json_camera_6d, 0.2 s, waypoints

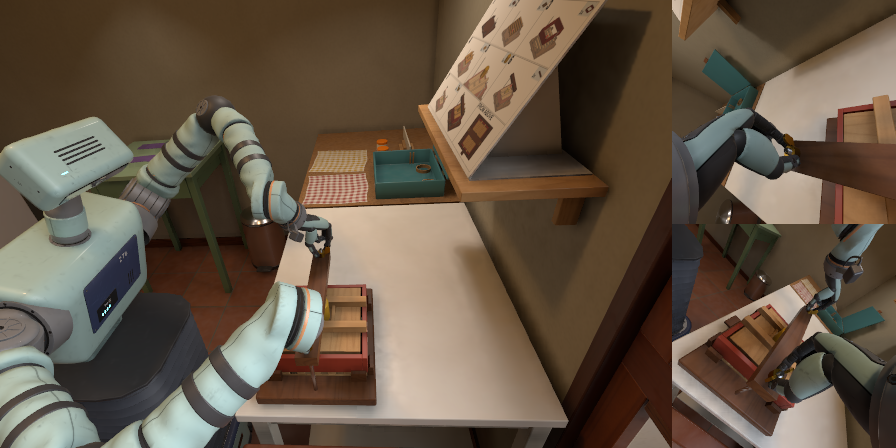R -51 208 617, 8 83 55, 6 -55 83, 3, tips 13 28 103, 13 51 104, 6 36 57. L -36 64 834, 8 83 55, -74 42 -52, 4, tips 13 -27 103, 13 -51 104, 6 -37 57. Base. Camera 1455, -8 -83 -55
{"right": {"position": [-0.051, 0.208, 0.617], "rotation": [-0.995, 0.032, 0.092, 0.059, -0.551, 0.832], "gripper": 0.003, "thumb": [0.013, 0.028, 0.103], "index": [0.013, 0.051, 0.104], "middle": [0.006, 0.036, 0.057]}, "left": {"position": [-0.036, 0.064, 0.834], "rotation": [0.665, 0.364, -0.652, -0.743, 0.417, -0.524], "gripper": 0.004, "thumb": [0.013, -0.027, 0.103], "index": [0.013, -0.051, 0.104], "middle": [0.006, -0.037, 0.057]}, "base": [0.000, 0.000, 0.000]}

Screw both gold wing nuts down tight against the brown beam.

{"right": {"position": [-0.051, 0.209, 0.617], "rotation": [-0.946, -0.109, 0.304, 0.313, -0.541, 0.781], "gripper": 0.000, "thumb": [0.018, 0.060, 0.085], "index": [0.020, 0.019, 0.084], "middle": [0.006, 0.036, 0.055]}, "left": {"position": [-0.036, 0.064, 0.835], "rotation": [0.452, 0.459, -0.765, -0.888, 0.309, -0.340], "gripper": 0.000, "thumb": [0.015, -0.046, 0.096], "index": [0.017, -0.033, 0.096], "middle": [0.005, -0.037, 0.055]}, "base": [0.000, 0.000, 0.000]}
